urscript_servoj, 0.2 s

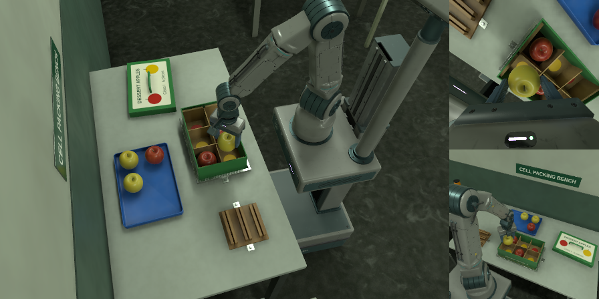R joints -36 10 -34 136 9 37 125, 389 23 154, 0 0 -100, 76 -65 0, 69. Torso joints 535. Base. Camera 552 748 1205, -12 -54 -83, -98 20 0
servoj([-0.6301, 0.1670, -0.5984, 2.3652, 0.1585, 0.6402, 2.1838])
rq_move(95)
set_torso([0.535])
set_base([0.000, 0.000, 0.0000])

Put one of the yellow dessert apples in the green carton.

servoj([-0.6295, 0.1359, -0.6076, 2.4021, 0.1344, 0.6354, 2.1828])
rq_move(112)
set_base([0.000, 0.000, -0.0004])
